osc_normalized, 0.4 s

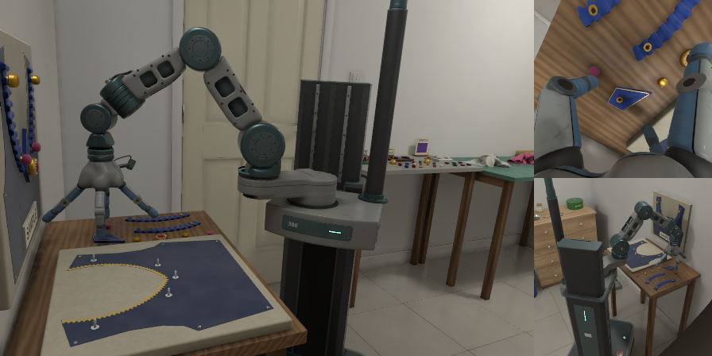R 359 -462 49, 0 0 -100, 79 62 0, 114, tips 0 -66 158, 124 0 139, 0 68 158, -124 0 138. Base. Camera 1093 221 400, -92 -32 -22, -34 94 6

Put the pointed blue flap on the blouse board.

[0.000, -0.001, -0.011, 0.000, 0.000, 0.000, -0.06, 0.000, 0.050, 0.000, 0.000, 0.000, 0.000, 0.000, -0.080, 0.000, 0.000, 0.000, 0.000, 0.000, 0.000, 0.000]
